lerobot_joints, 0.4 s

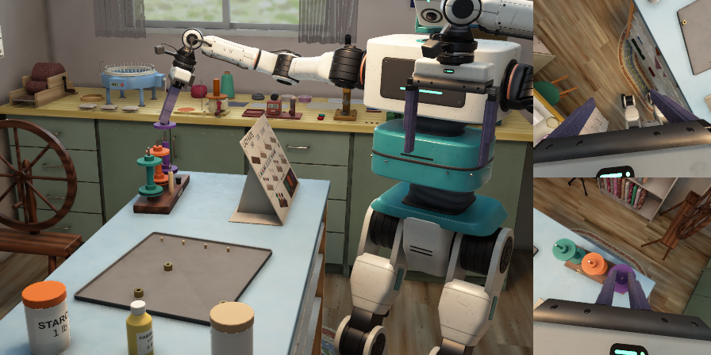R joints 110 120 -85 73 -103 87 -10, 157 -815 975, 28 -24 -93, -65 -76 0, 26. L joints 122 39 -96 103 -62 98 -116, 410 161 1101, 0 0 -100, 0 -100 0, 128. Torso joints 349. Base. Camera 1489 536 1419, -77 -55 -32, -59 81 1
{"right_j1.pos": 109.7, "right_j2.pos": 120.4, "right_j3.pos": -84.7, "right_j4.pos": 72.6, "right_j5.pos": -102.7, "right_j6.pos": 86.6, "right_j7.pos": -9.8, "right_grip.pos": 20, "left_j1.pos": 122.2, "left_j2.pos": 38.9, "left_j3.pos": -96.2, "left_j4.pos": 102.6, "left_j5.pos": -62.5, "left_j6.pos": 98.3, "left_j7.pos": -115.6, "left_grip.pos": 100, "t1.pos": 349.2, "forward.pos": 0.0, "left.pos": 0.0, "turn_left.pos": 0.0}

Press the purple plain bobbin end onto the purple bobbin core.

{"right_j1.pos": 109.4, "right_j2.pos": 120.1, "right_j3.pos": -84.6, "right_j4.pos": 71.9, "right_j5.pos": -102.9, "right_j6.pos": 86.3, "right_j7.pos": -9.7, "right_grip.pos": 0, "left_j1.pos": 122.2, "left_j2.pos": 38.9, "left_j3.pos": -96.2, "left_j4.pos": 102.6, "left_j5.pos": -62.5, "left_j6.pos": 98.3, "left_j7.pos": -115.6, "left_grip.pos": 100, "t1.pos": 349.2, "forward.pos": -0.1, "left.pos": 0.0, "turn_left.pos": 0.0}
